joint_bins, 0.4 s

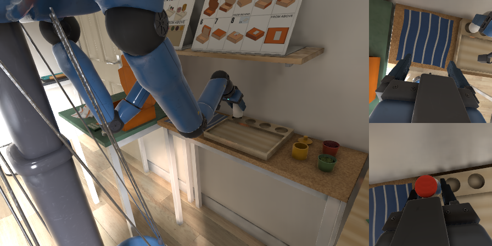R joints -20 28 79 -14 -69 20, 707 -35 92, 64 0 -77, 1 -100 1, 49. L joints -13 8 129 -7 -106 9, 516 145 170, 50 1 -86, 0 -100 -1, 94. Torso joints 670. Base. Camera -181 -608 526, 61 66 -44, 71 -70 -8

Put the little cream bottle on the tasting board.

125 133 117 126 133 132 110 129 128 128 128 128 128 255 128 128 128 128
